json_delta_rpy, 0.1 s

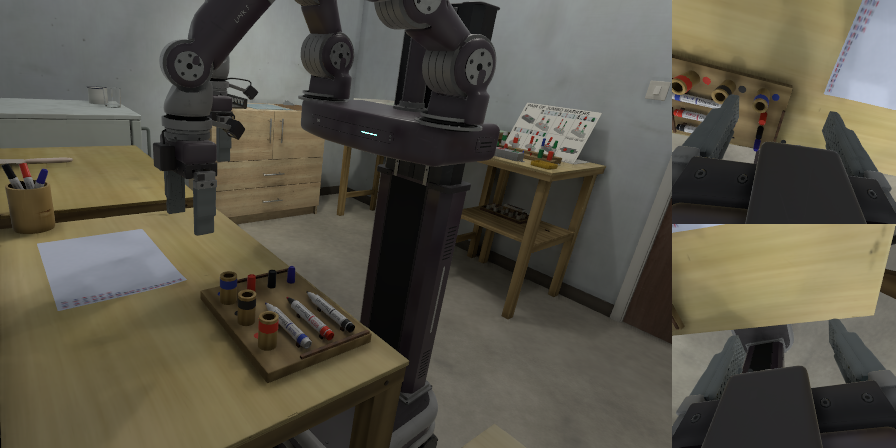R 353 -215 948, 0 0 -100, 0 -100 0, 94. L 525 57 911, 0 0 -100, 0 -100 0, 94. Base. Camera 786 668 1155, -65 -68 -35, -75 66 10

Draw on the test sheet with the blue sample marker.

{"right": {"position": {"x": -0.3, "y": 0.0, "z": -2.7}}, "left": {"position": {"x": -0.2, "y": 0.0, "z": -2.7}}}
